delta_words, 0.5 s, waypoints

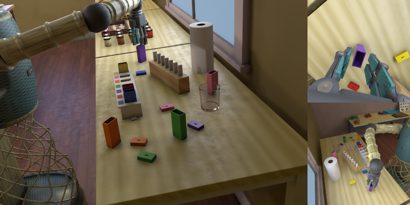R -129 485 1733, 0 100 0, 77 0 -64, 43. Camera 604, -5 45 89, 99 11 0

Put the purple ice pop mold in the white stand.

R down 26
